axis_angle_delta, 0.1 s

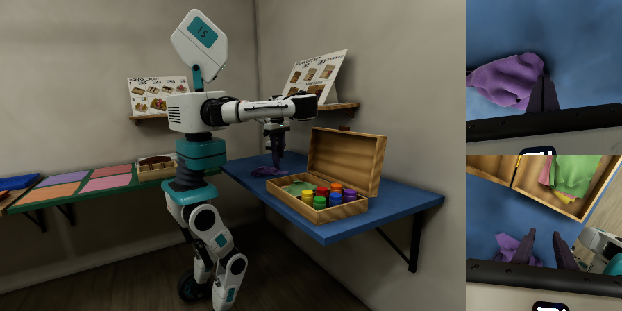R 357 -208 941, 0 1 -100, -99 -10 0, 39. L 495 -31 814, -1 0 -100, 98 18 -1, 2. Base. Camera -398 -1081 1234, 49 84 -23, 85 -51 -8

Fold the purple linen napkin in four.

right position: 0.9 0.8 -0.6; rotation: 0.00 0.00 -1.00 2.0
left position: -0.1 0.8 0.7; rotation: 0.22 -0.39 0.89 1.1; gripper: 0.0
base: 0.0 0.0 0.0
